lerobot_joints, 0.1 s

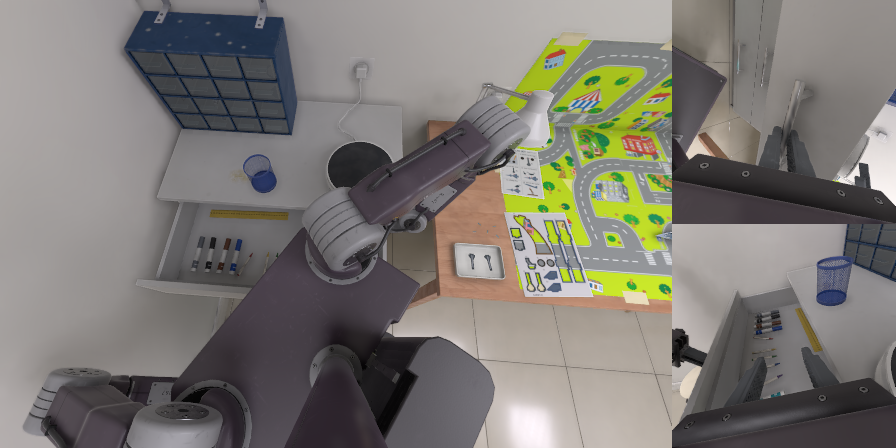R joints 113 71 133 52 41 -25, 174 -270 198, 74 42 -52, 51 -86 3, 55. L joints 26 111 117 107 58 -135, 187 13 47, 16 -82 -55, 29 -49 82, 12. Torso joints 718. Camera -25 -50 937, 22 -31 -93, -81 -58 0
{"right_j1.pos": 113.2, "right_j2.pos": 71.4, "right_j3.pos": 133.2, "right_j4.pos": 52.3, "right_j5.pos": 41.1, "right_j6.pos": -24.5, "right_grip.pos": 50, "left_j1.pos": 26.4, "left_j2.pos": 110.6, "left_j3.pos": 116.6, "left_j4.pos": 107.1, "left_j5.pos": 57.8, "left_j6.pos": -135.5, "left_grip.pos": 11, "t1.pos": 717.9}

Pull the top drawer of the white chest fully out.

{"right_j1.pos": 113.1, "right_j2.pos": 73.3, "right_j3.pos": 134.2, "right_j4.pos": 54.4, "right_j5.pos": 37.4, "right_j6.pos": -27.0, "right_grip.pos": 50, "left_j1.pos": 41.3, "left_j2.pos": 110.5, "left_j3.pos": 117.0, "left_j4.pos": 100.0, "left_j5.pos": 47.2, "left_j6.pos": -139.2, "left_grip.pos": 0, "t1.pos": 718.1}
